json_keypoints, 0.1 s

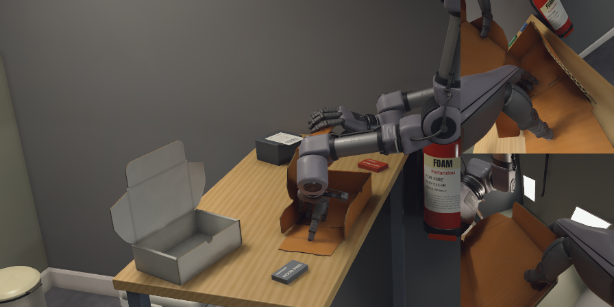R 410 -78 1044, 92 19 -36, 21 53 82, 61, tips 15 9 124, 24 86 126, 5 84 125, -14 84 122, -36 85 109. L 406 118 865, 19 -3 -98, 6 100 -2, 95, tips 12 9 123, 26 -103 124, 5 -99 125, -16 -100 122, -38 -96 106. Base. Camera 166 1709 1665, 26 -91 -34, -97 -23 -11
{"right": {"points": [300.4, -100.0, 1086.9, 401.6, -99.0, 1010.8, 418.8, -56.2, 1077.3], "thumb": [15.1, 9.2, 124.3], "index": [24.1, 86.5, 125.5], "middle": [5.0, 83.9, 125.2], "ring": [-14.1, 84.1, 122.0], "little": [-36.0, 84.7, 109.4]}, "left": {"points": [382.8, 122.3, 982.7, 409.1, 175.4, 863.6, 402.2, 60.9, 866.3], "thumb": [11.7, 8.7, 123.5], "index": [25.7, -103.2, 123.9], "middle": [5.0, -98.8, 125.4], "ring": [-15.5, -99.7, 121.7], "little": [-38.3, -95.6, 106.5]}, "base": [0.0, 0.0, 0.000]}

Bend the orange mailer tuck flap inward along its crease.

{"right": {"points": [298.3, -104.9, 1098.2, 395.6, -93.6, 1020.0, 413.7, -59.2, 1080.8], "thumb": [15.2, 9.7, 124.3], "index": [22.0, 68.4, 124.5], "middle": [5.0, 83.9, 125.1], "ring": [-13.8, 84.3, 122.0], "little": [-36.2, 84.8, 109.4]}, "left": {"points": [377.0, 121.3, 968.1, 402.3, 168.0, 849.4, 396.5, 68.2, 851.0], "thumb": [15.0, 4.7, 124.7], "index": [25.5, -98.2, 125.2], "middle": [5.0, -97.9, 125.4], "ring": [-15.8, -99.8, 121.7], "little": [-38.3, -96.9, 105.4]}, "base": [0.1, -0.1, 0.000]}
